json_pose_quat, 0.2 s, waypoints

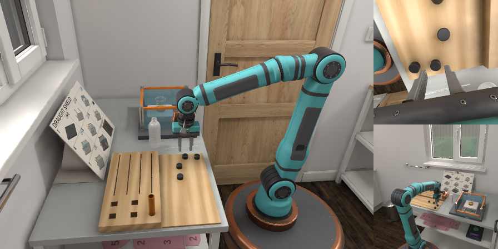R 476 188 863, 0 0 -100, 90 43 0, 36. Base. Camera 154 1159 1572, 27 -82 -50, -95 -33 2
{"arm": {"position": [0.476, 0.188, 0.863], "rotation": [0.000, 0.535, 0.845, 0.001], "gripper": 0.036}, "base": [0.000, 0.000, 0.000]}

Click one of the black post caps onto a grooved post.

{"arm": {"position": [0.476, 0.187, 0.862]}}
